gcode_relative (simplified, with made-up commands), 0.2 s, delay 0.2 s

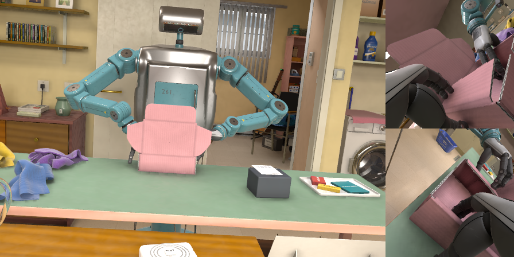R 423 -118 18, 5 -2 -100, 3 100 -2, 90, tips 15 -6 125, 21 99 125, 4 99 126. L 449 80 74, 40 -43 -81, -53 62 -59, 56, tips 15 -12 124, 21 -83 126, 4 -82 125. Base. Camera 2008 -30 460, -98 6 -18, 5 100 8

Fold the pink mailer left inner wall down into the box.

T1 G91 G1 X0.0 Y0.0 Z0.0 A0.0 B0.0 C0.0 S94.9
T2 G91 G1 X-1.1 Y-1.5 Z-7.0 A5.8 B1.1 C-5.0 S45.4
T2 M100 (thumb) 0.3 -3.4 -0.1
T2 M100 (index) 0.1 0.0 0.0
T2 M100 (middle) -0.1 -2.5 0.0
